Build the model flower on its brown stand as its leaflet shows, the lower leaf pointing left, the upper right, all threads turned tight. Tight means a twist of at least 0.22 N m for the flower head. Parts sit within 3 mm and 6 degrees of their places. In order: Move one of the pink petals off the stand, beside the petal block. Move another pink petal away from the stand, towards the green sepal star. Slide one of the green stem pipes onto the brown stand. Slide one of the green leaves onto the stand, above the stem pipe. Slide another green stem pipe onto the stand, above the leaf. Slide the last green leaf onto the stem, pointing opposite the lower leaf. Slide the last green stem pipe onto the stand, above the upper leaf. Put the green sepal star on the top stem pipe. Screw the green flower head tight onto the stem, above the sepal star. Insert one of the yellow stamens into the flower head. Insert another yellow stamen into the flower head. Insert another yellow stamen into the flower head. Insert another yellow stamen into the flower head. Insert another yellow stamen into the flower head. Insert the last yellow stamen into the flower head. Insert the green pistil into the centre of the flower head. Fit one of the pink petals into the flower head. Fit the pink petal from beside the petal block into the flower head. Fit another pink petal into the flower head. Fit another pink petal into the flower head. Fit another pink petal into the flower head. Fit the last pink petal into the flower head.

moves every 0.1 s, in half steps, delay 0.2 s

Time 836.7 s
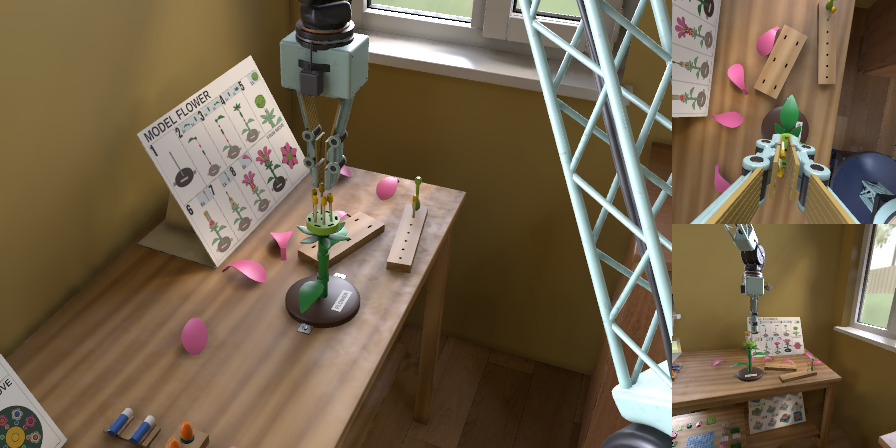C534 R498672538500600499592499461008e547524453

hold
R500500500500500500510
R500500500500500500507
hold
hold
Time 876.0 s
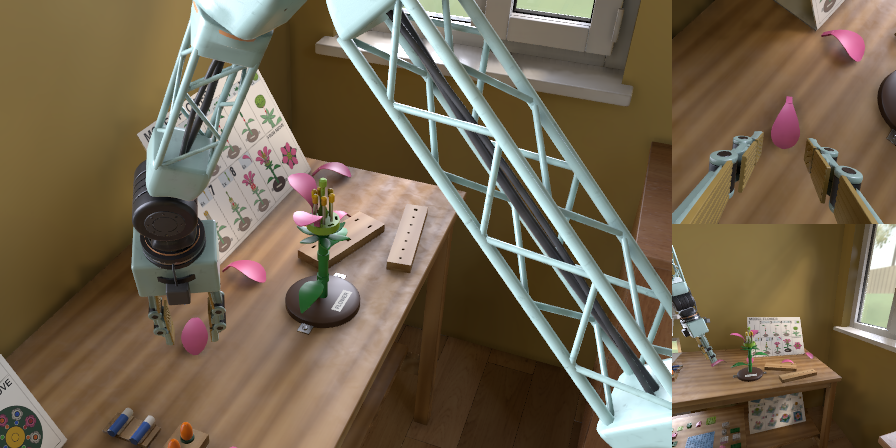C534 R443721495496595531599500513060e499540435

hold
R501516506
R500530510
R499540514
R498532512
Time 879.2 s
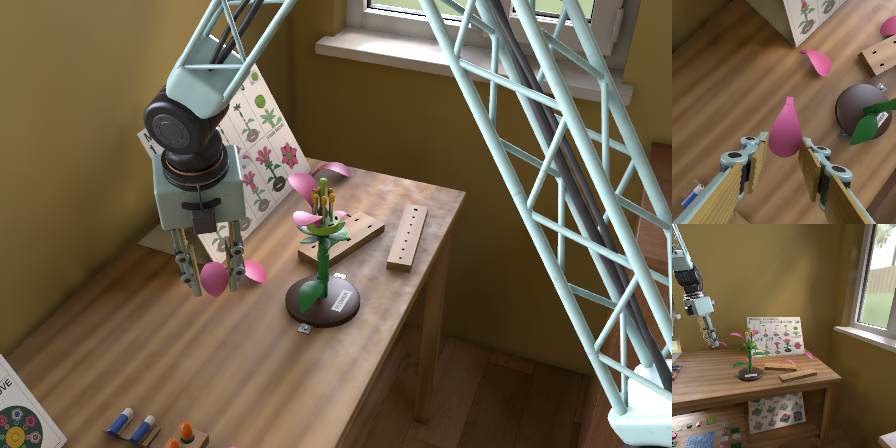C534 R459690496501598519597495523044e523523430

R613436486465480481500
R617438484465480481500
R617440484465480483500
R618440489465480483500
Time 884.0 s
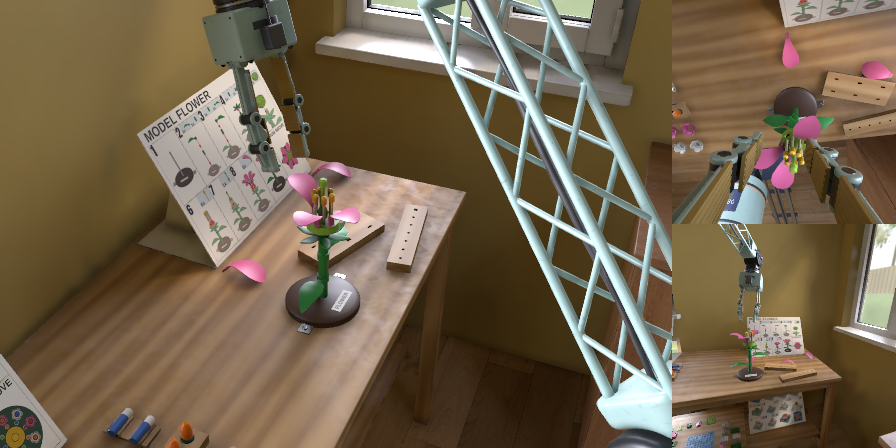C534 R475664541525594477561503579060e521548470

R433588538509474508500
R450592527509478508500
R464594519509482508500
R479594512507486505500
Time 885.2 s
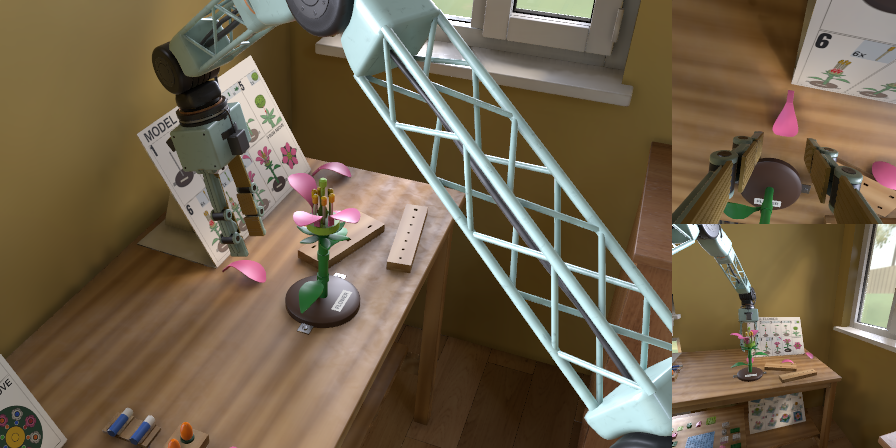C534 R461715549525596490537500593060e504571481

hold
hold
hold
R504516499
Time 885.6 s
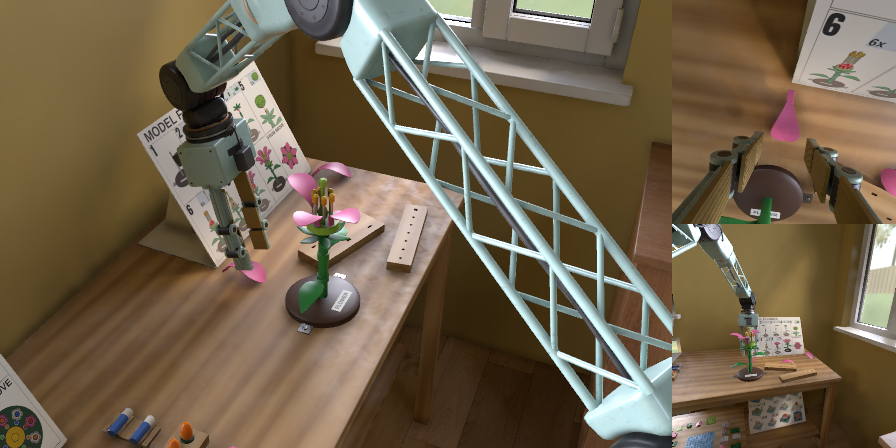C534 R462719549524596490537500593060e504572482

R509530498
R511540496
R509534498
R505524497
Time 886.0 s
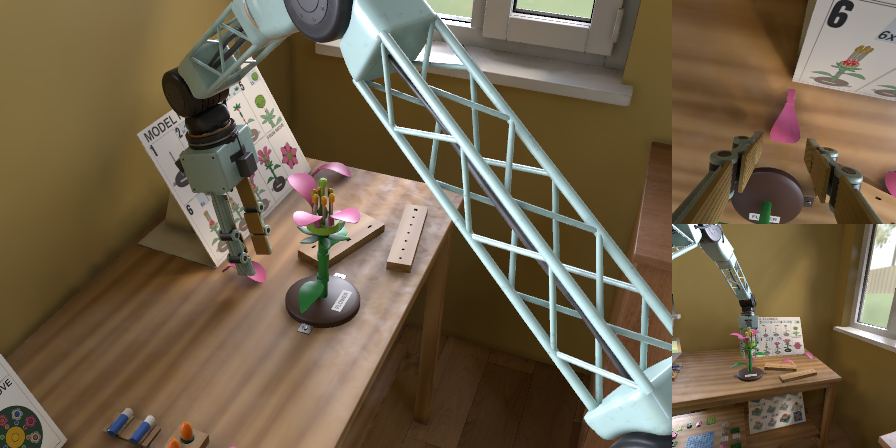C534 R464724548524596490537500593060e504574483

R502514498
hold
hold
hold
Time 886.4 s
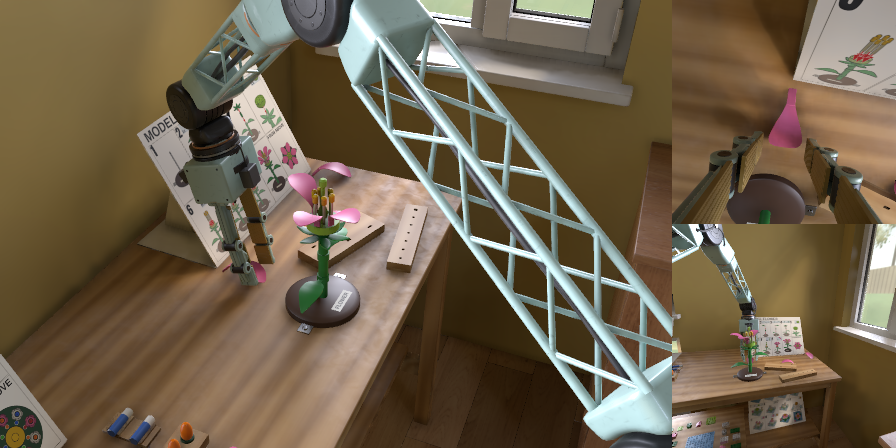C534 R465727548524596490537500593060e504575483

R500500500500502500478
hold
hold
hold
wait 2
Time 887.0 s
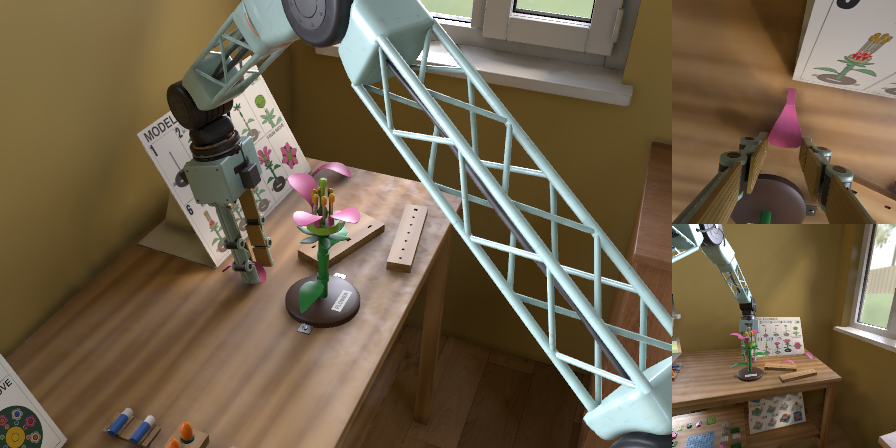C534 R465727548524596490538500592044e504575484

hold
R500500500500500500490
hold
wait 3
R493474503
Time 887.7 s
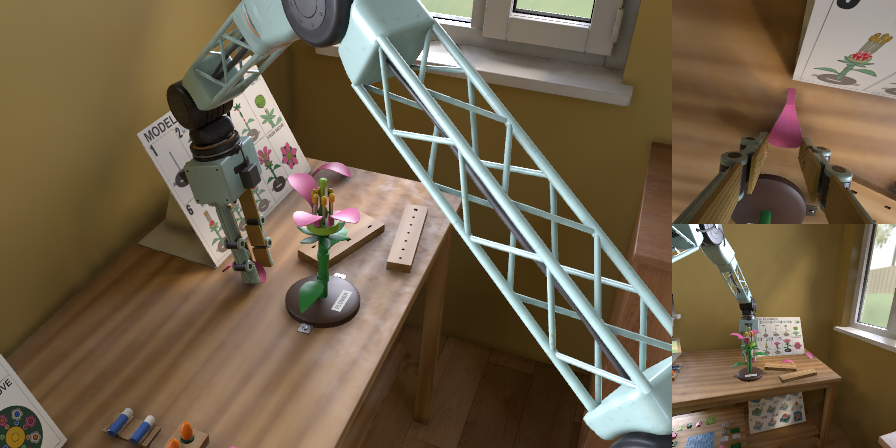C534 R465727548524596490538500592044e504575484

R487444506
R478408510
R475392511
R478378510498498498500
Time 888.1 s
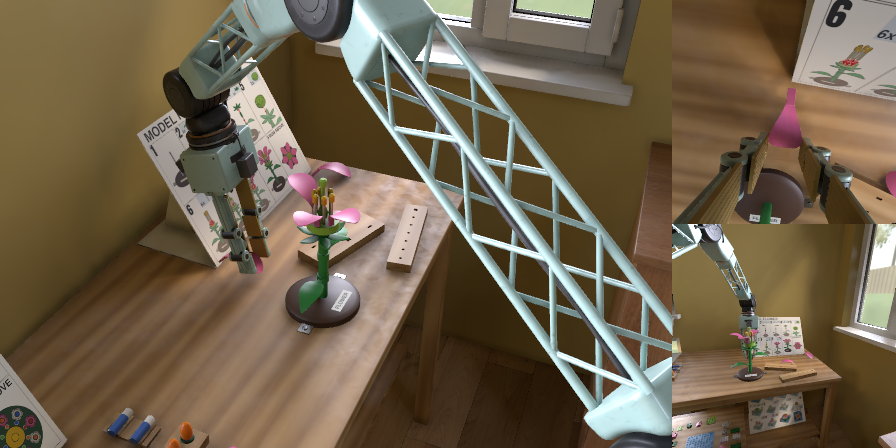C534 R462717549524597491538500593044e505571481

R484372507499496494500
R500372502500492488500
R515372495500490482500
R535378487499486475500
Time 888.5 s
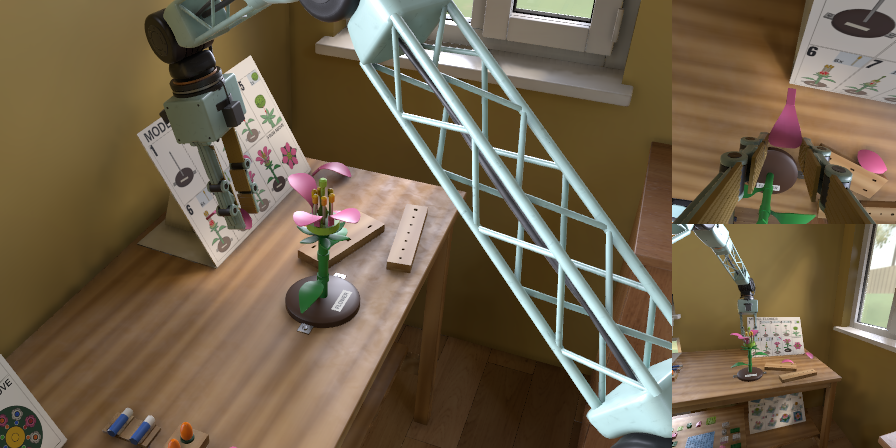C534 R459692551526596492535498594044e507563475

R553382482500482469500
R572394476499478465500
R585402470498476459500
R594416466495476454500
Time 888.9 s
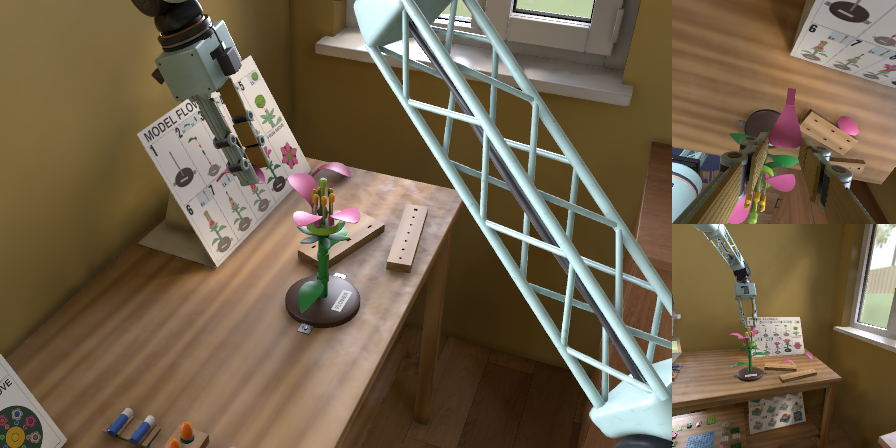C534 R469667547542591497522493597044e509553467

R599422463493476452500
R605426464491478451500
R605428462491480451500
R603436461489480451500
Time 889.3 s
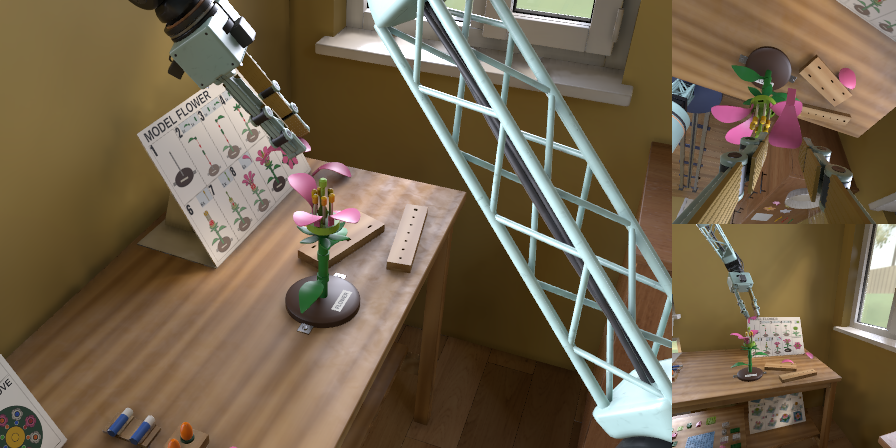C534 R489651540565576504503492600044e511544458

R597450462489482451500
R568498475491490464500
R533548488494498478500
R509576498
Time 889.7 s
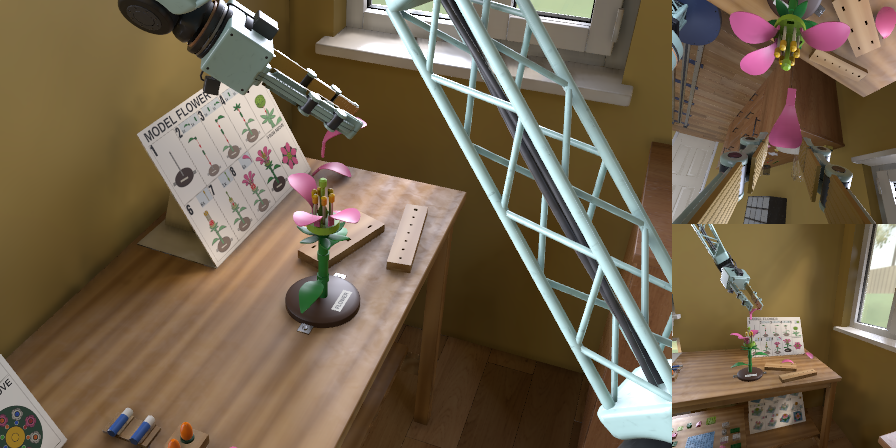C534 R508642533582556510488499599044e513539452

R502580498
R500576500
R500574500
R498568500501498504500
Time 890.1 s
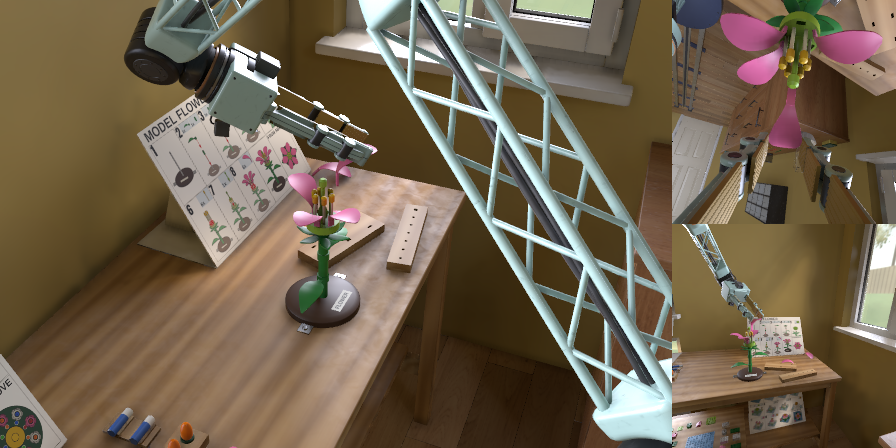C534 R509658533586551509490501599044e507548458

R500560500
R500536498
hold
hold
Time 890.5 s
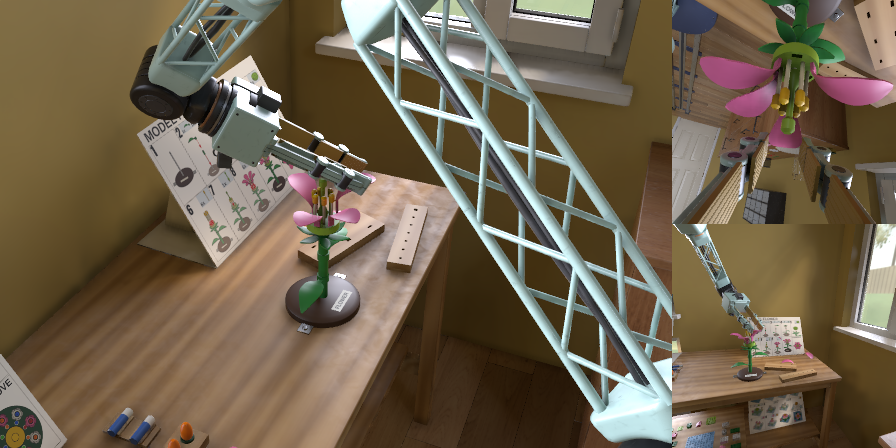C534 R509670533585551510489500599044e504552461

hold
hold
R500502500
R500504500
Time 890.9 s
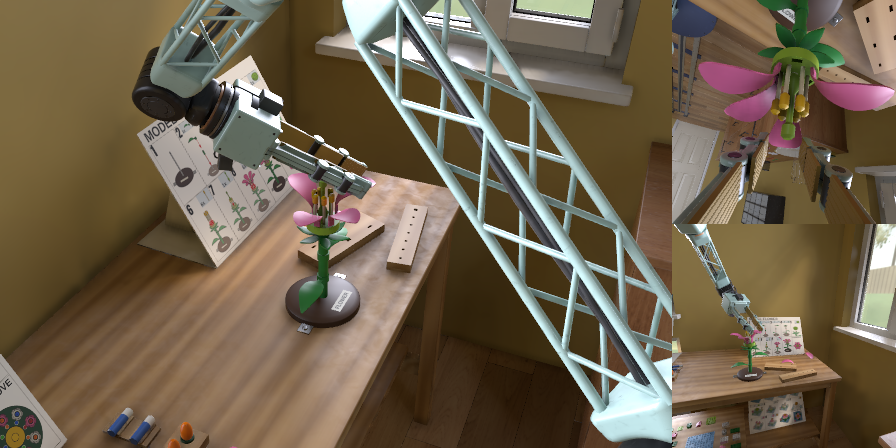C534 R509669533584553510489500599044e504552460

R500508500
R500510500
R500512500
R500512500
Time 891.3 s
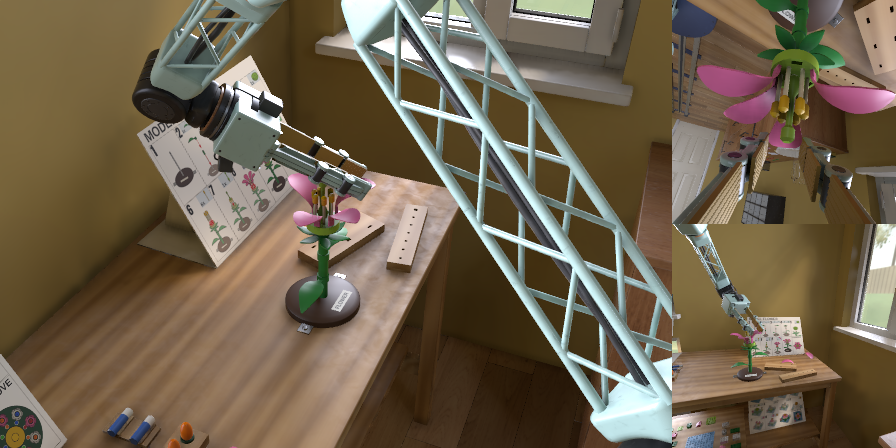C534 R509671533585552509489500599044e504552461

R500512500
R500510500
R500506500
hold
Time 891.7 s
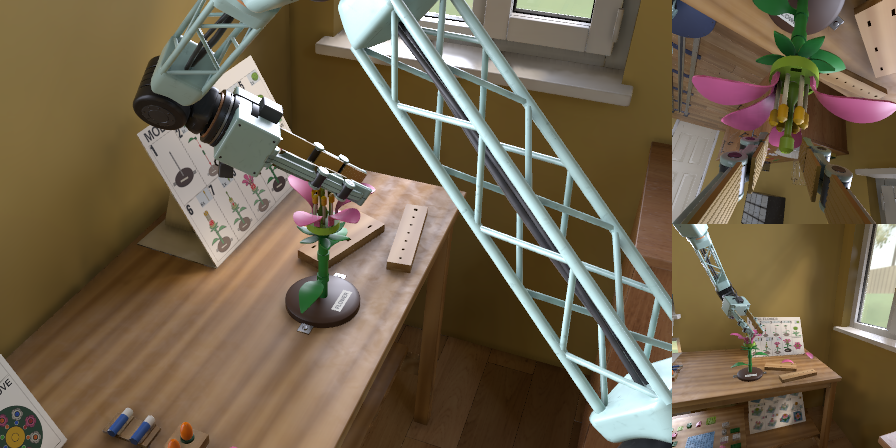C534 R509673533585552509489500599044e503554462

hold
R500500500500500500510
R500500500500500500507
hold
hold
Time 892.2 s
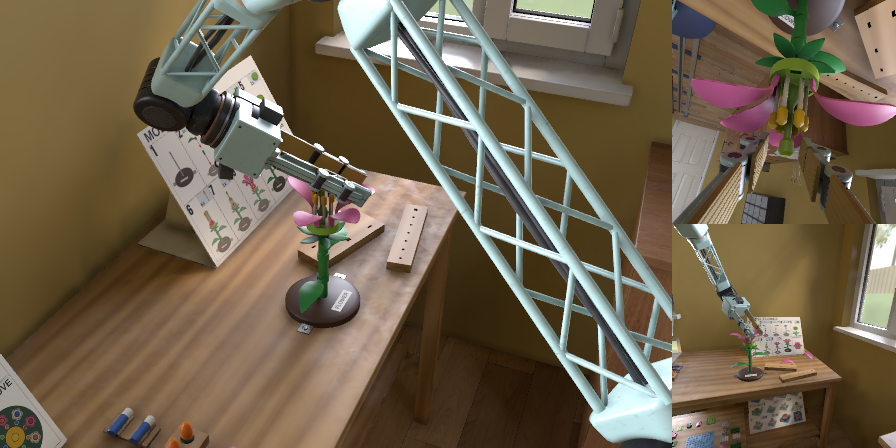C534 R509674533585552510489500599046e503554462

hold
hold
R500474500
R500446500
R500410500
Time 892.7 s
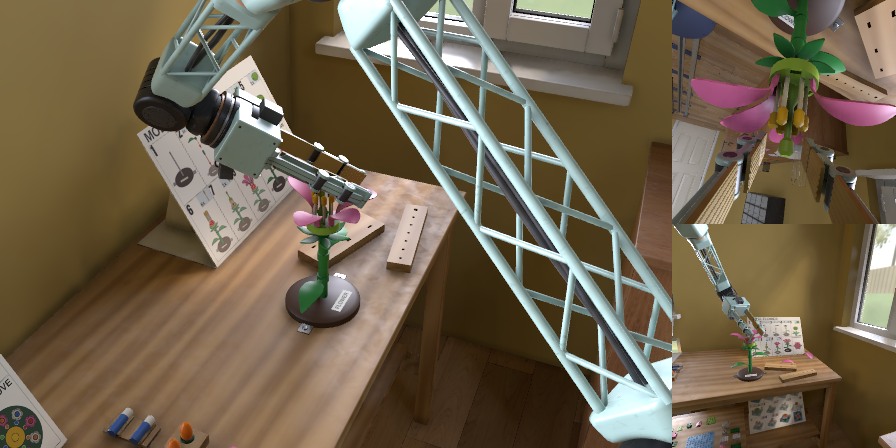C534 R509672533585552510489500599051e503553461

R499398506498500502507
R495420527491496513500
R492466551485492524500
R491528576480488531500
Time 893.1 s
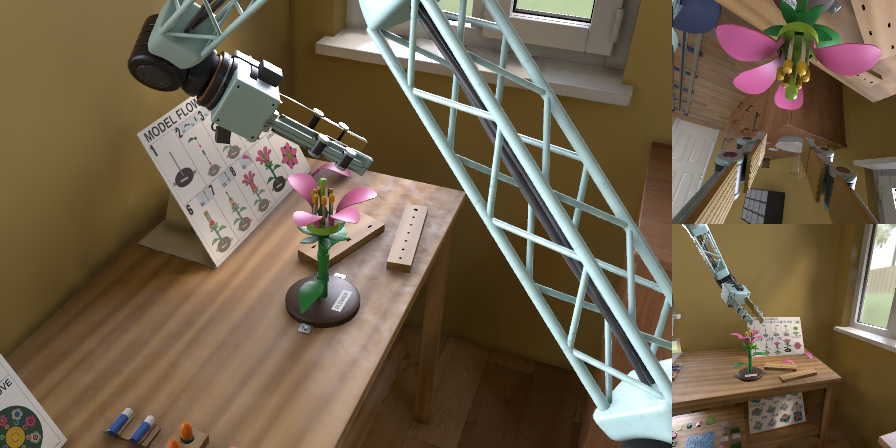C534 R509654535582556509487502599052e510544456

R487574585479484537500
R486598589478480540500
R486598589481478545500
R484598591482476547500
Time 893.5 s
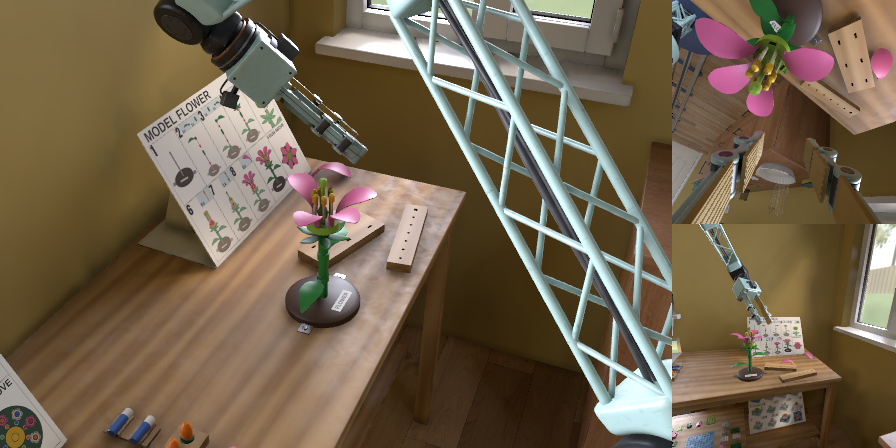C534 R506665550566575506476514596058e517546465

R484598591484476548500
R484600591488476549500
R486598591490474549500
R486596591492474549500
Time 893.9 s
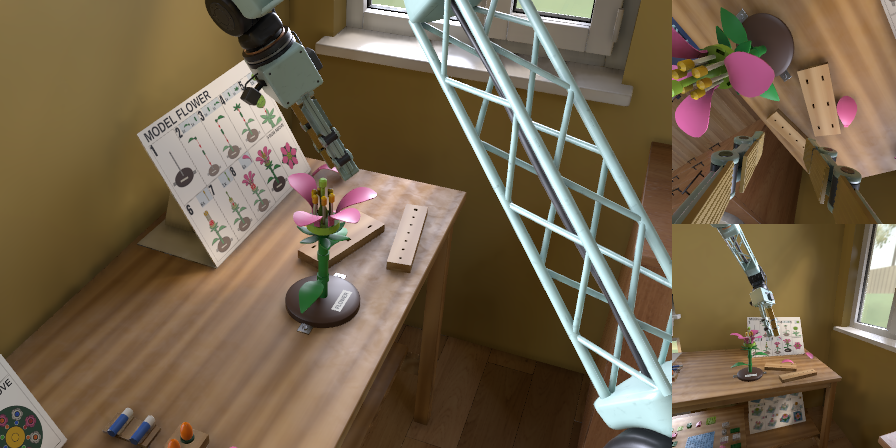C534 R503684568541591502458517589058e525553479

R486598589494474550500
R488598579497476546500
R491596566500480539500
R492584541503488527500
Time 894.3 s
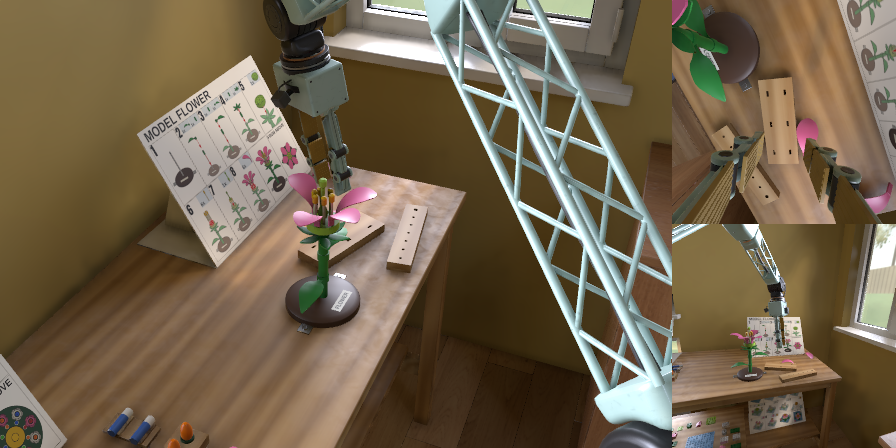C534 R500704586513599499440509579058e534563494

R498568520
R499538504504498509500
R502516502
hold
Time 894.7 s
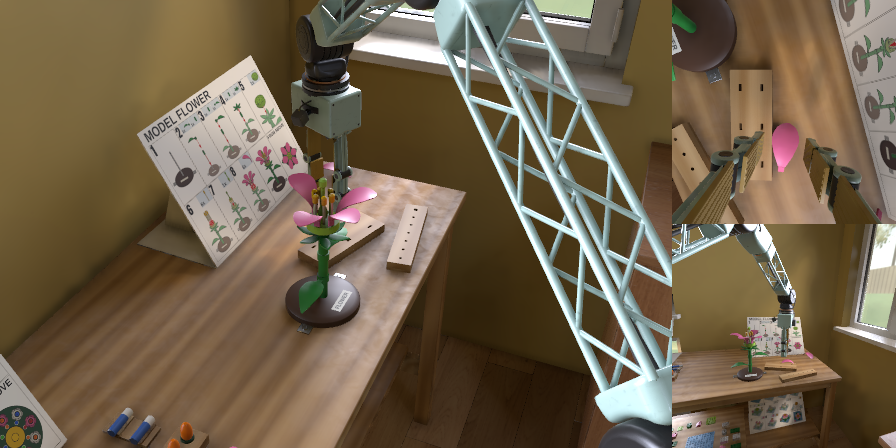C534 R499717591501600499435502576058e537570500

hold
hold
hold
R500516502
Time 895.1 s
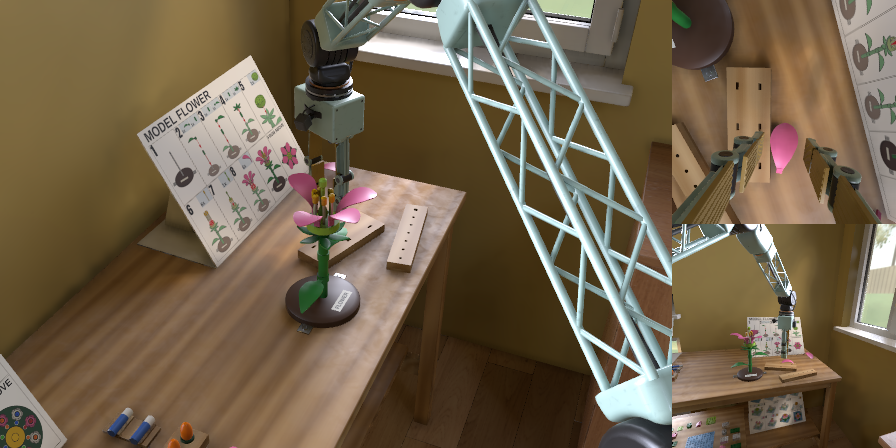C534 R499717591500600500435500576058e538569500

R500532502
R500542502
R500536502500502500500
R500524502
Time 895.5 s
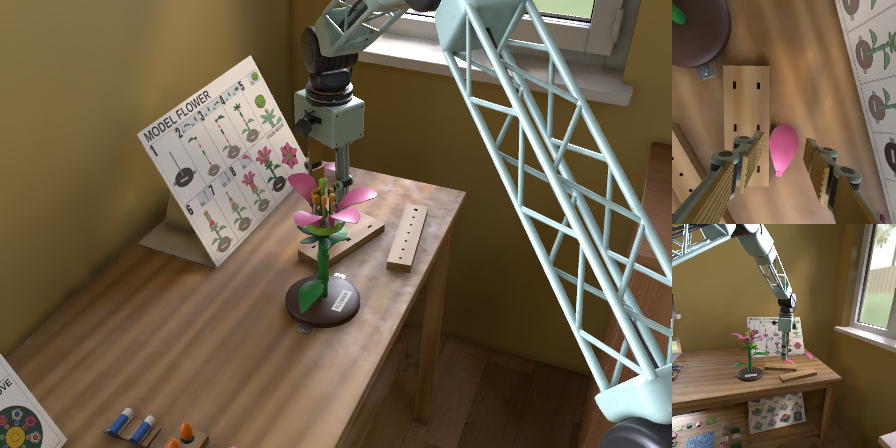C534 R499723592500600500435500576058e537572502

R500516500
hold
hold
hold
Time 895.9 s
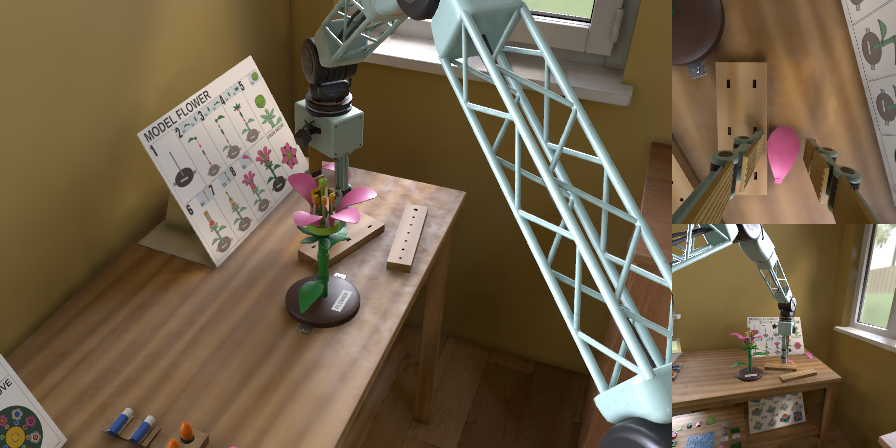C534 R499726592500600500436500576058e537574503

R500498500500500500486
R500500500
hold
hold
R500500500500500500497
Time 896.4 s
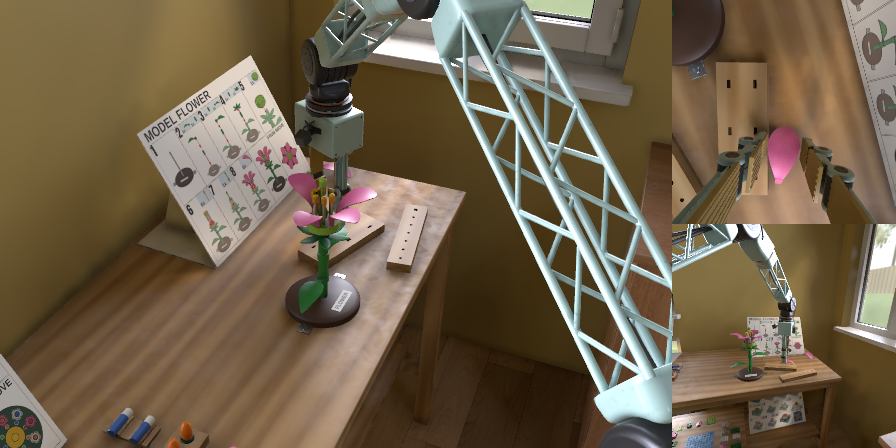C534 R499726592500600500436500576045e537574503

hold
hold
R500500500500500500496
R500500500500500500509
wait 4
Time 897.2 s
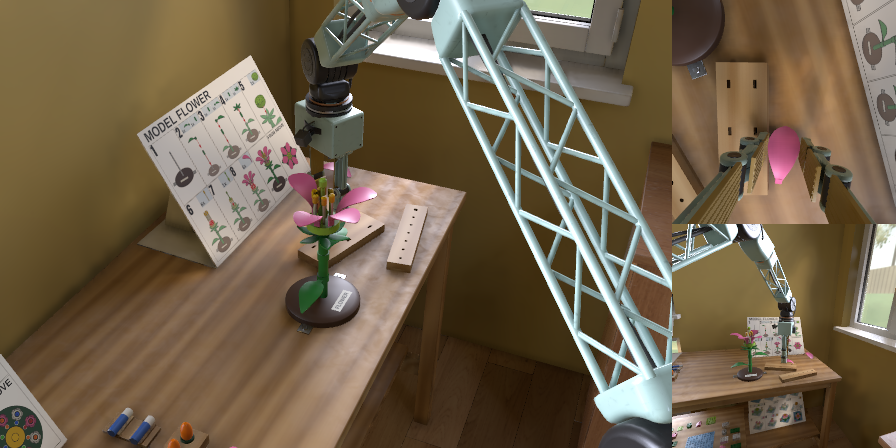C534 R499726592500600500436500576045e537574503

R495500507
R489500514
R484500517
R485502515
R486502518
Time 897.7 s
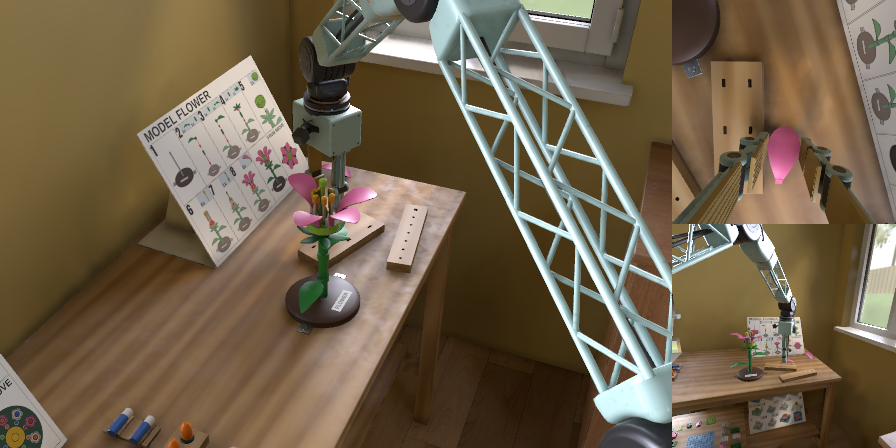C534 R497726594500600499436501576045e536576504

R487502516502500500515
R491500513
hold
hold
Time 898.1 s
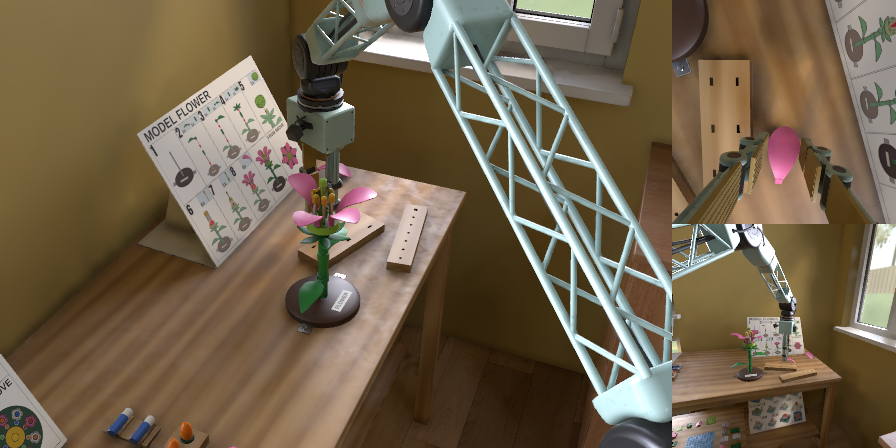C534 R494726597500600500436501576045e534579505

hold
hold
hold
hold
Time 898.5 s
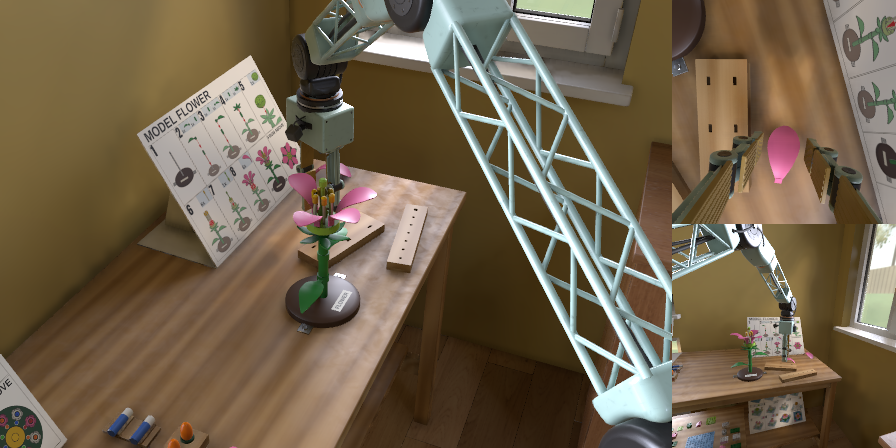C534 R494726597500600500435500576060e535579505

R496502497505500493500
R493504495511500486500
R489506492516500479500
R491506492519500475500
R489506492522500474500
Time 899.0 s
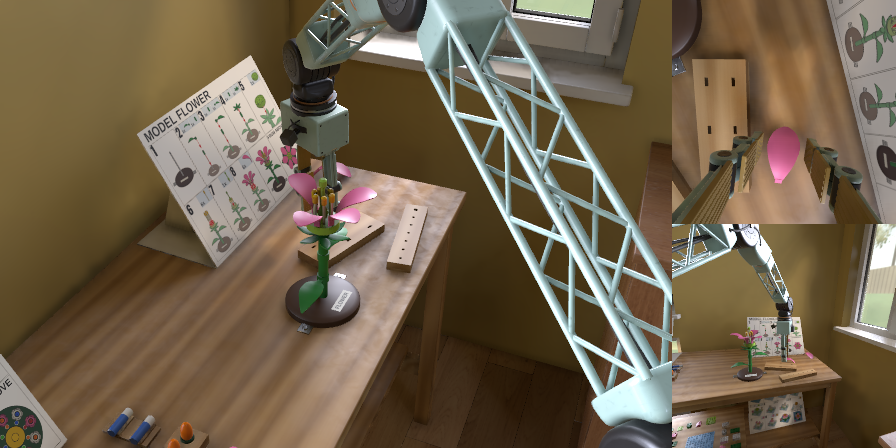C534 R494727596507600506436500577060e530578502

R487506491522500474500
R487506491522500474500
R491506494519500475500
R495506497513500484500
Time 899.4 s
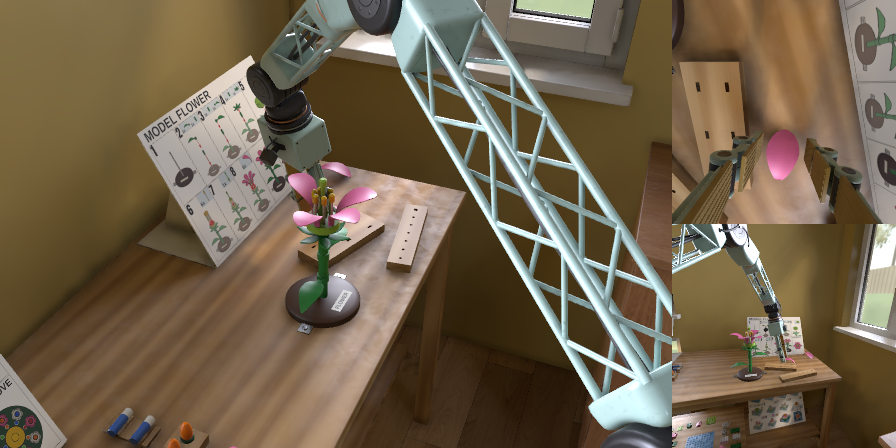C534 R492728594523595519436500577060e520577497

R498506500
R502504500
hold
R502502500500500500478
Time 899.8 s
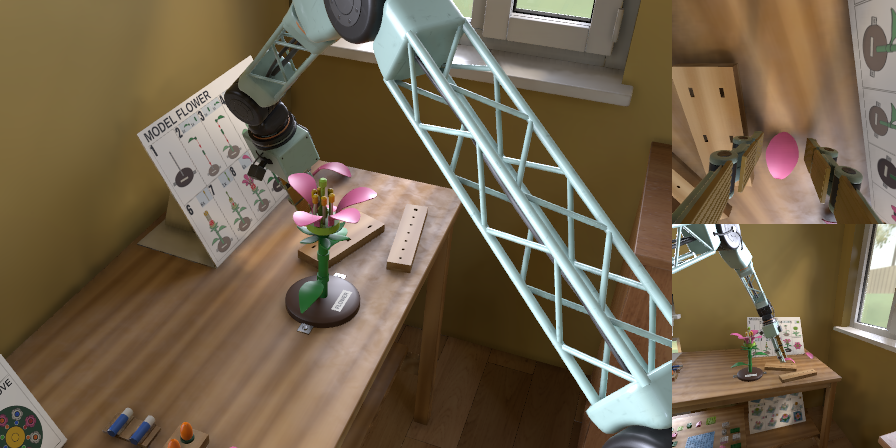C534 R491729594530592525436500577060e516578495

R500500500
hold
hold
hold
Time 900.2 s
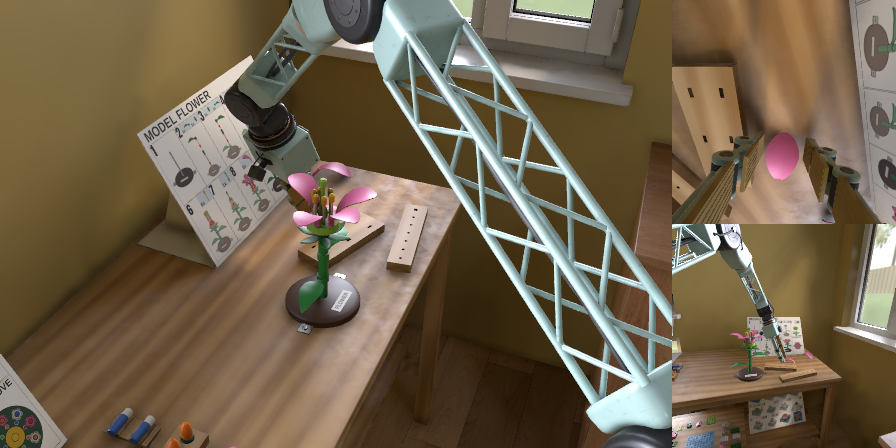C534 R491729594530592525436500577045e516578495

hold
hold
R500500500500500500490
hold
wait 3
